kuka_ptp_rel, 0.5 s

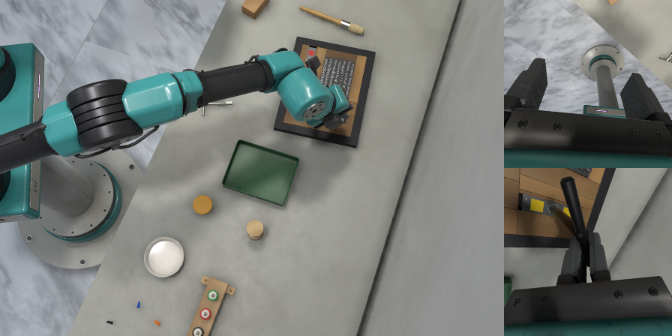R joints -11 67 51 -26 36 -80, 919 -110 915, 51 13 -85, 83 20 52, 9. L joints -6 33 79 -21 71 13, 683 311 1093, 0 0 -100, 0 -100 0, 94. Camera 702 -561 1952, 0 31 -95, 99 -11 -3

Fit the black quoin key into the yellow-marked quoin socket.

R: PTP_REL {A1 -0.10, A2 -0.17, A3 -0.29, A4 0.09, A5 0.61, A6 -0.15}
R: GRIP(27.7)
